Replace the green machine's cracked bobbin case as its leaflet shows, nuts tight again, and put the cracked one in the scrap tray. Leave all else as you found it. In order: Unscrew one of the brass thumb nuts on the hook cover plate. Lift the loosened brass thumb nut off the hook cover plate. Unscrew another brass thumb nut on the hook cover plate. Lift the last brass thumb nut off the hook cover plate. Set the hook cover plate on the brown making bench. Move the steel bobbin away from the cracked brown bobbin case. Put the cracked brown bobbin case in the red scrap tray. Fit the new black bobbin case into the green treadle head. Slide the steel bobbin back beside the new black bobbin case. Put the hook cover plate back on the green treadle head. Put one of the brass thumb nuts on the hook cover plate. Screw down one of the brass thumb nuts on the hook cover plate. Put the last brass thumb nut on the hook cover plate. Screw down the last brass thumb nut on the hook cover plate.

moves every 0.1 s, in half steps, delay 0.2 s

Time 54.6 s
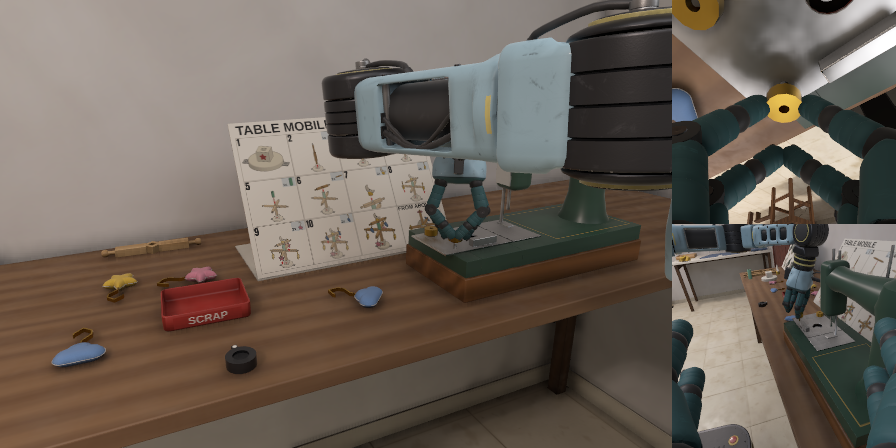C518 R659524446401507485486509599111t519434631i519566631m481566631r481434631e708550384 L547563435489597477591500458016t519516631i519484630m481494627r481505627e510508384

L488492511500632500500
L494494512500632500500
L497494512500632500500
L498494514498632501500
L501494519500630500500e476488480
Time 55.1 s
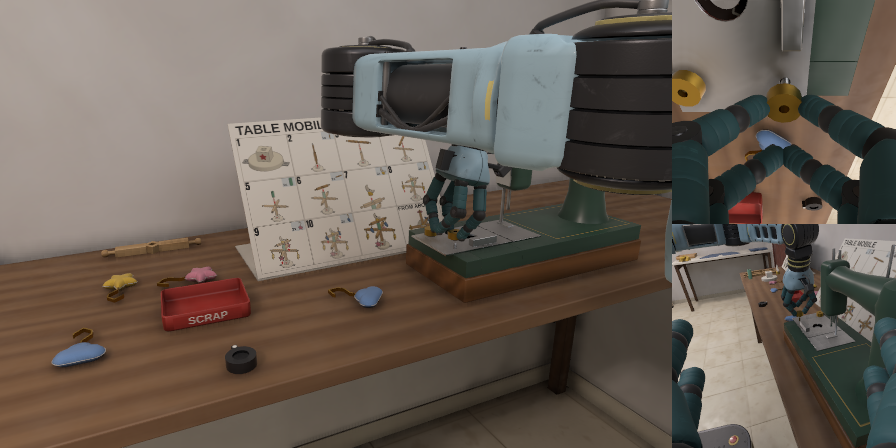C518 R659524446401507485486509599111t519434631i519566631m481566631r481434631e708551384 L545562437475597495522500402016t519516631i519484630m481494627r481505627e507505382

L505494544500618500500e492498496
L509496573500604500500
L511496596500594500500
L513498609500590500500
L514496611502588499500
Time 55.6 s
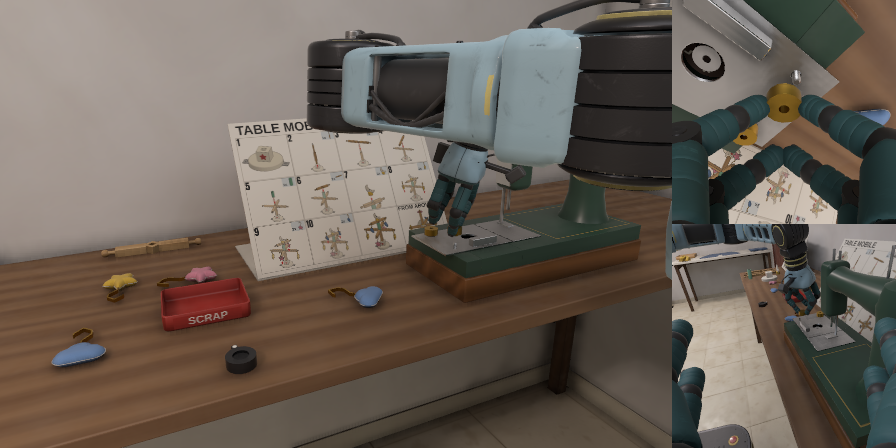C518 R659524446401507485486509599111t519434631i519566631m481566631r481434631e708550384 L546562446479597514443499418016t519516631i519484630m481494627r481505627e507504382

L513498607503586500500
L510508589504572499500
L508520569504556499500
L505530541504536499500
L503532520t500491496i500514495m500506497r500494497
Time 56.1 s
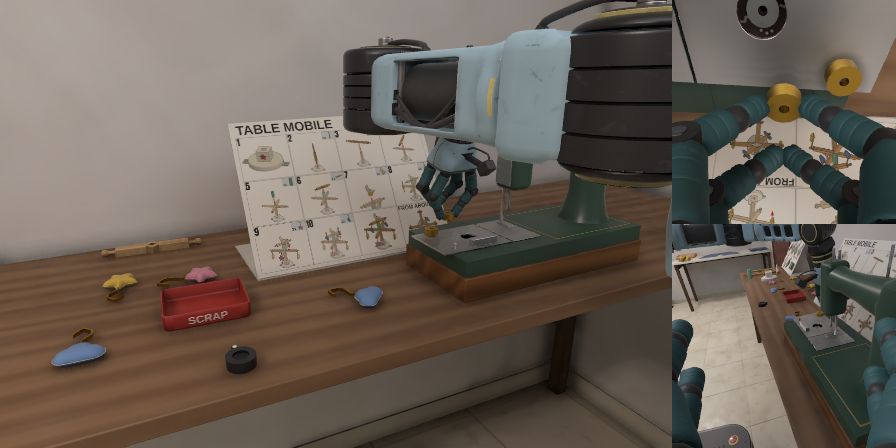C518 R659524446401507485486509599111t519434631i519566631m481566631r481434631e708550384 L548562467490597523408499462016t519516631i519484630m481494627r481505627e517506388

L502524506t500497499i500505499m500502499r500498499
L500516500t500501500i500499500m500499500r500501500
L499508498500500500500t500503500i500497500m500497500r500503500
Lt500505500i500495499m500495500r500505500
Lt500507500i500494500m500489502r500512502
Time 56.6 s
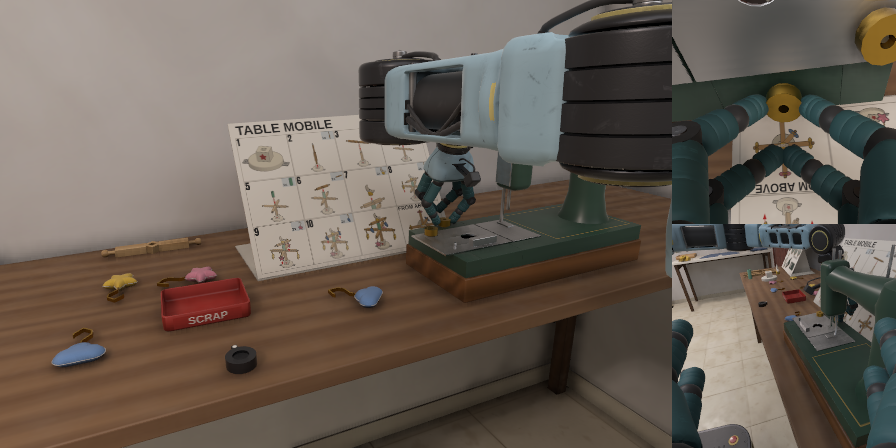C518 R659524446401507485486509599111t519434631i519566631m481566631r481434631e708550384 L549567472493597525404500473019t519518631i519482631m481492628r481507628e519509389

Lt500504500m500488503r500513503
Li500498501m500490503r500511503
L499498496m500493502r500507502
Lr500504501
hold
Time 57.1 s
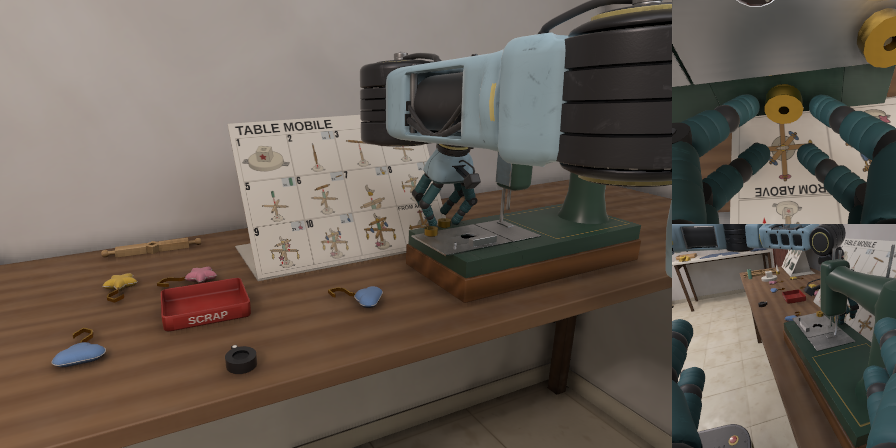C518 R659524446401507485486509599111t519434631i519566631m481566631r481434631e708550384 L549568472493597525404500473031t519523631i519476631m481480630r481520630e519509389

hold
Lm500499500
L499496498
L499478498500502500500
L499460496500508500500r500501500
L496458488500532500500e479476491
L495470479500560500500
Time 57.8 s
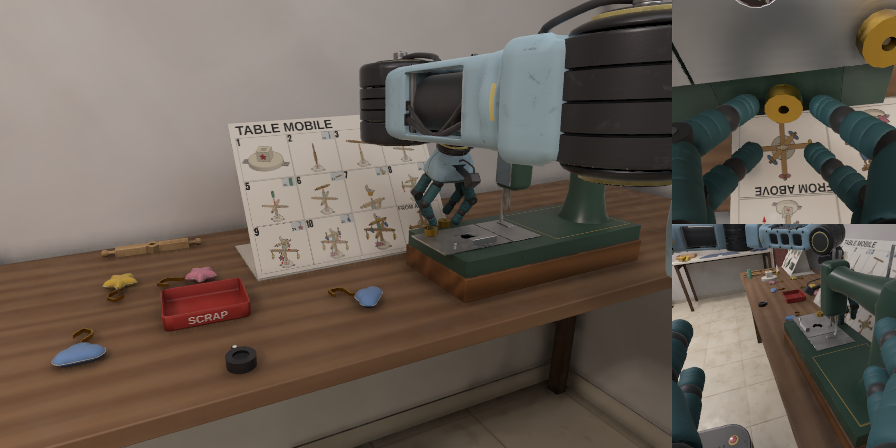C518 R659524446401507485486509599111t519434631i519566631m481566631r481434631e708550384 L549566472493597525404500474031t519523631i519476631m481477631r481522631e519508389

L492482471500584500500
L490490465500600500500
L489494461499606498500
L489496458499610498500
L488498457499610498500e468510474
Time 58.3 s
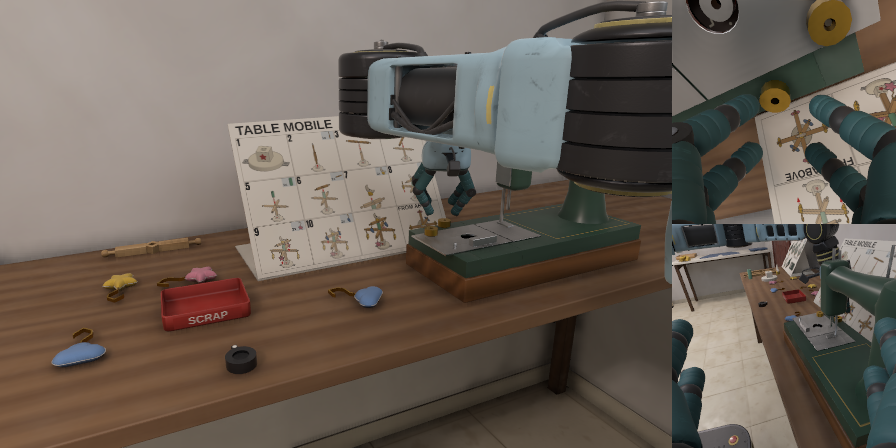C518 R659524446401507485486509599111t519434631i519566631m481566631r481434631e708551384 L548561467505597525402499520031t519523631i519476631m481477631r481523631e510507384

Re497494500 L487498455502612499500e475508479
L486498453502612499500e479508481
L486500453500606500500e486510488
L491496467500576500500e495504496
L493498480499544498500
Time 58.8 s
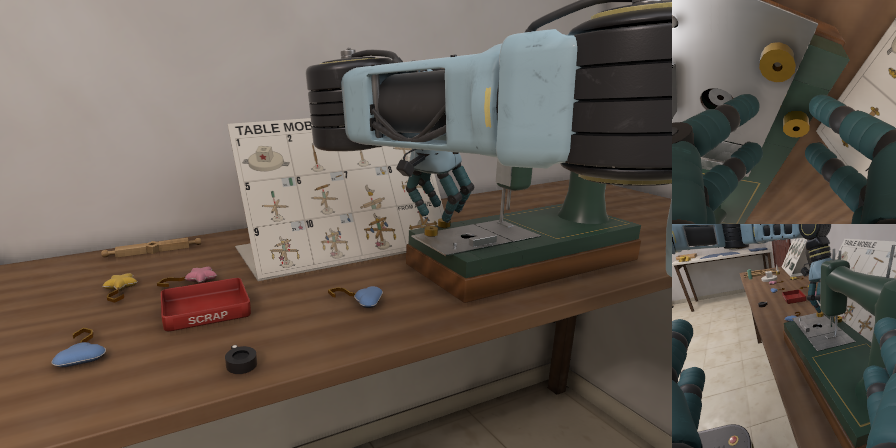C518 R659524446401507485486509599111t519434631i519566631m481566631r481434631e708550384 L546561459521597515444500583031t519523631i519476631m481477631r481523631e504509380

hold
L498498494500506500500
L499500496
hold
hold
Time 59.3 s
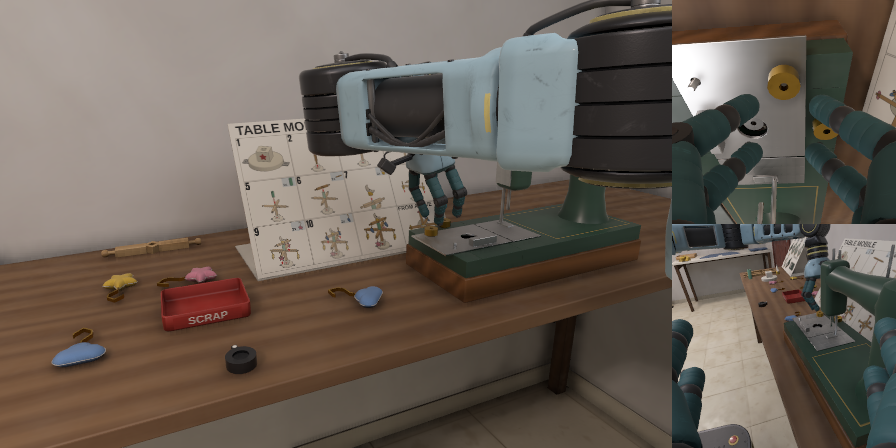C518 R659524446401507485486509599111t519434631i519566631m481566631r481434631e708551384 L546561455525597509467500594031t519523631i519476631m481477631r481523631e504509379

L499512498
L499522498
L499530498
L499530498t500495500i500506499m500504500r500496500
L499522498t500491500
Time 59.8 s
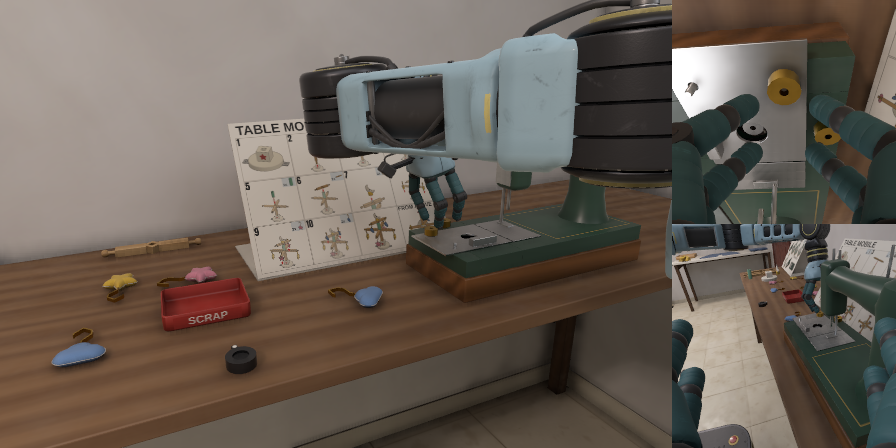C518 R659524446401507485486509599111t519434631i519566631m481566631r481434631e708551384 L546563456524597509467500594031t519523631i519476631m481477631r481523631e504510379

L499514498t500496500m500504500r500496500
Lt500496500i500505500m500504500r500496500
Lt500502500i500499500m500504500r500496500
Li500499500m500504500r500496500
Lt500497499i500505498m500503499r500497499
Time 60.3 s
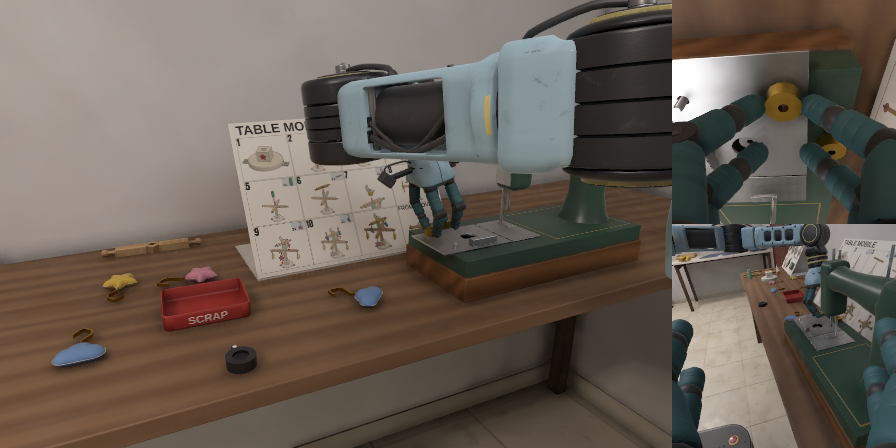C518 R659524446401507485486509599111t519434631i519566631m481566631r481434631e708551384 L546566456524597509467500594021t519518631i519481631m481482631r481518631e504512379

Lt500491498i500513496m500509497r500491497
Lt500487496i500520493m500516493r500484493
Lt500488495i500520492m500515493r500485493
Lt500487495i500521492m500512495r500488495
L499496496m500508497r500492497
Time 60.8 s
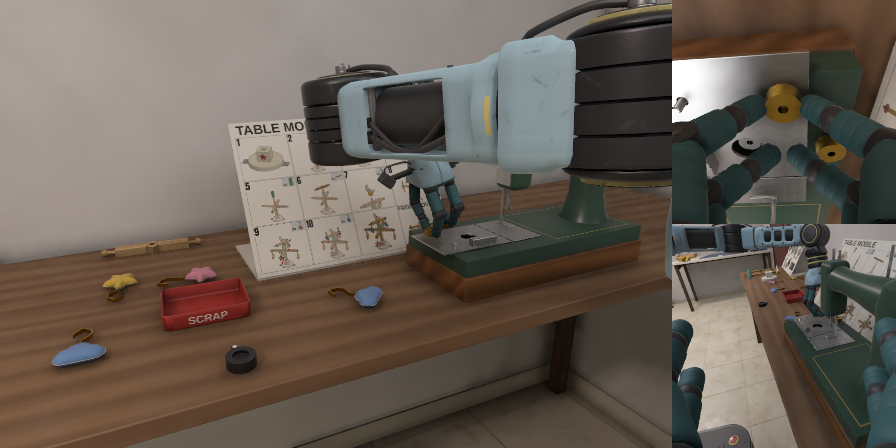C518 R659524446401507485486509599111t519434631i519566631m481566631r481434631e708551384 L546567456524597509467500594018t519517630i519482631m481494627r481506627e504512379

hold
hold
hold
L497496502500452500500
L492496506500404500500e486490491
L489496508500366500500e485484489
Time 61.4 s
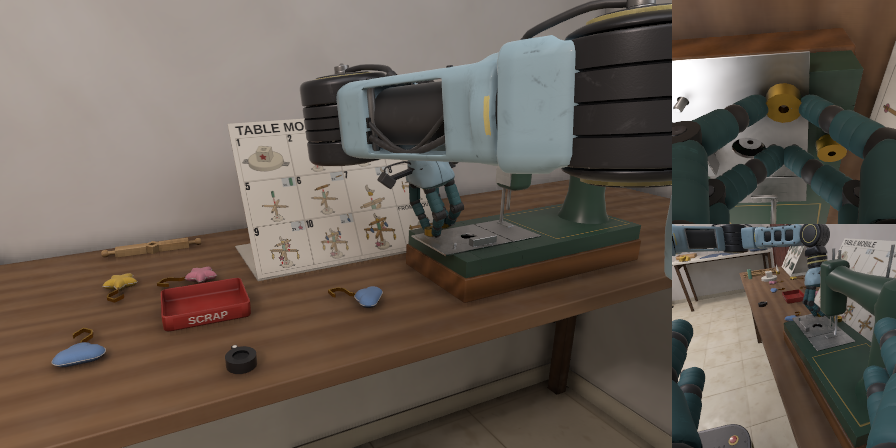C518 R659524446401507485486509599111t519434631i519566631m481566631r481434631e708551384 L546567456524597510462500593017t519516630i519483631m481494627r481506627e504512379

L484496509500350500500
L482496506500344500500
L481496501502342499500
L482496499502342499500
L481496494502344499500e526490523
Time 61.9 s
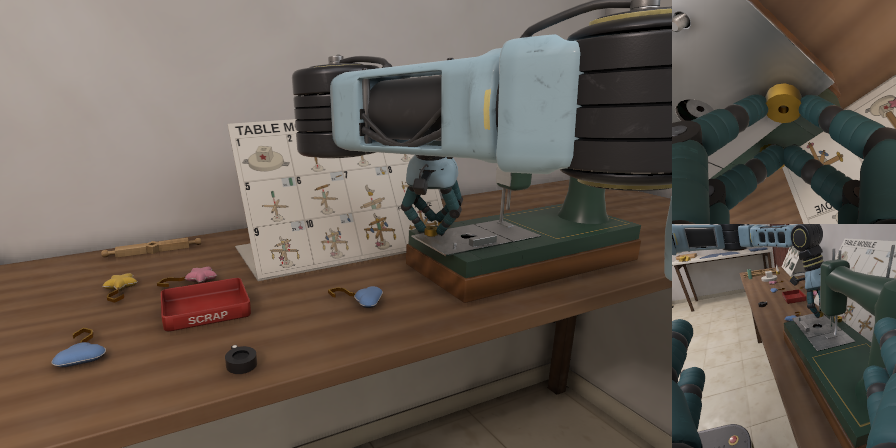C518 R659524446401507485486509599111t519434631i519566631m481566631r481434631e708551384 L542567458505597525402500520017t519516630i519483631m481494627r481506627e502509378

L481498491500344500500e537492530
L483496487501342502500e543494535
L485496483501342502500e549500536
L489496481501342502500e550506535
L493496480500342500500e552504534
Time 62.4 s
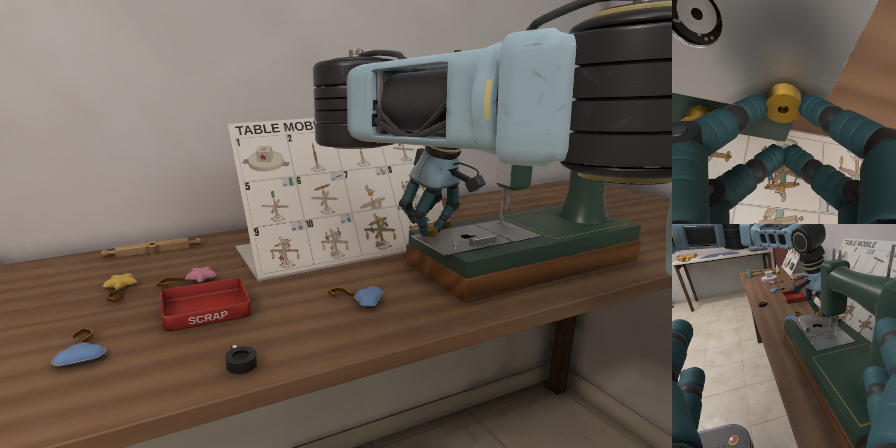C518 R659524446401507485486509599111t519434631i519566631m481566631r481434631e708551384 L538567457480597516437500423017t519516630i519483631m481494627r481506627e509508383

L496498478500344500500
L502496479500344500500
L505496479500344500500
L509498481500342503500
L513498483498342501500e538510515
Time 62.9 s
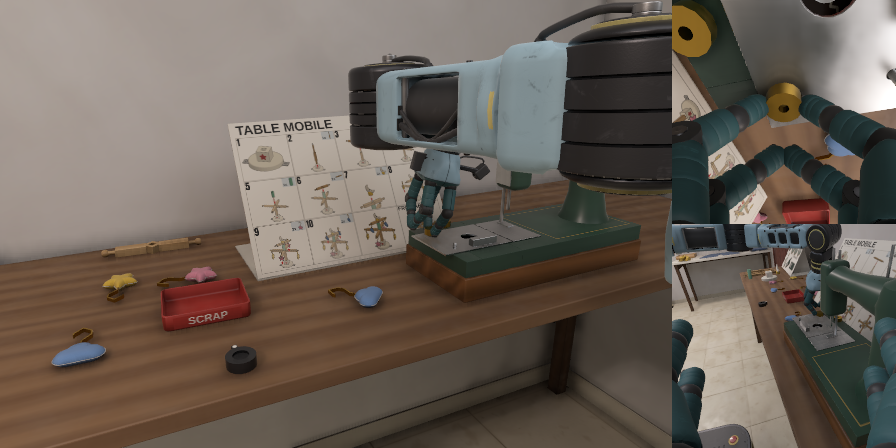C518 R659524446401507485486509599111t519434631i519566631m481566631r481434631e708551384 L538566453477597490539500408017t519517631i519483631m481494627r481506627e518510388

L515498487498344501500e526504508
L516498491500344500500
L517498493501344502500
L518498497501344502500
L517498503500344500500
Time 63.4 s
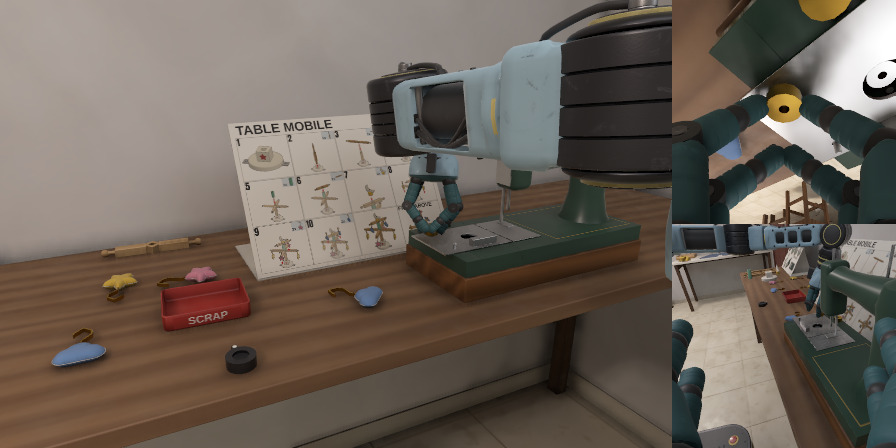C518 R659524446401507485486509599111t519434631i519566631m481566631r481434631e708551384 L541566450498597474600500491017t519517631i519483631m481494627r481506627e522512390

L514496505500350500500t500490497i500515494m500506497r500494497
L508496504499390498500t500497499i500505498m500502499r500498499
L504494502t500501500i500499500m500499500r500501500
L502494499500474500500t500503500i500497500m500497500r500503500
L500492497500500500500t500504500i500495500m500495500r500505500
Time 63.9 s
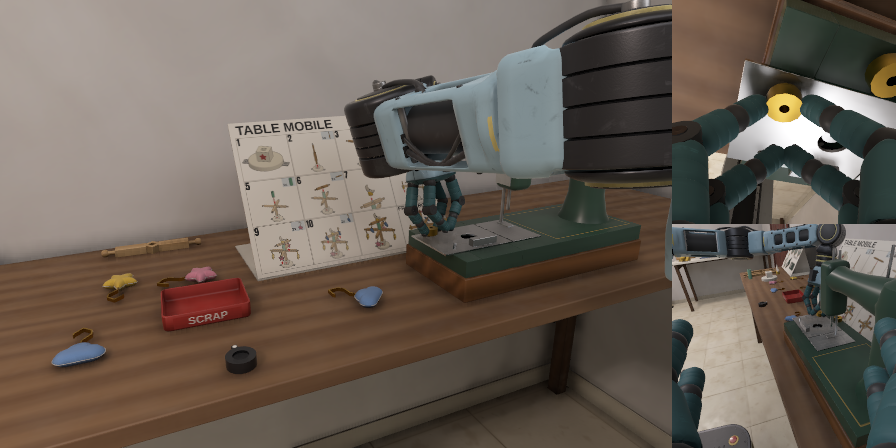C518 R659524446401507485486509599111t519434631i519566631m481566631r481434631e708551384 L545566451518597481570500571020t519518631i519482631m481493628r481507628e516516387

L495492494500546500500t500505500i500495500m500489502r500511502e517482510
L489494491500594500500i500497500m500488503r500511503
L486494491500630500500t500501500i500499500m500490503r500510503
L481494491500646500500m500493502r500507502
L481492494500652500500
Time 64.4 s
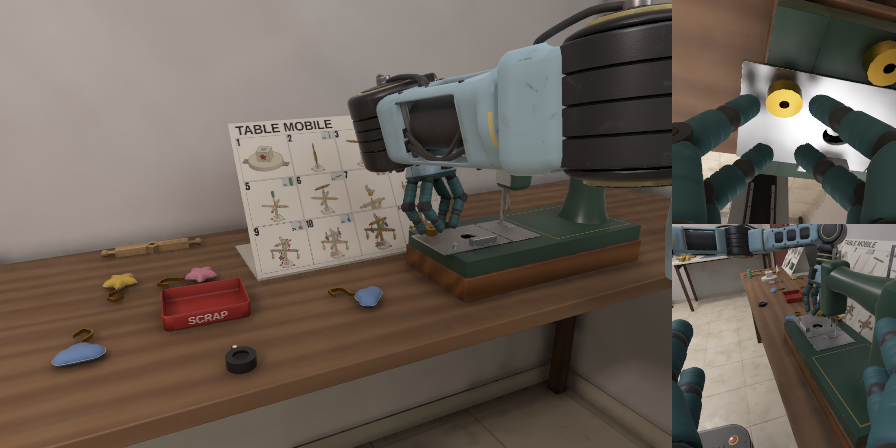C518 R659524446401507485486509599111t519434631i519566631m481566631r481434631e708551384 L543565450511597476591500542030t519524631i519477631m481482630r481518630e519514389

L482494499500654500500e515484507
L480496503500656500500e501484502
L483498507500656500500m500499500e489484495
L485500511500656500500e477482492
L489500513500656500500
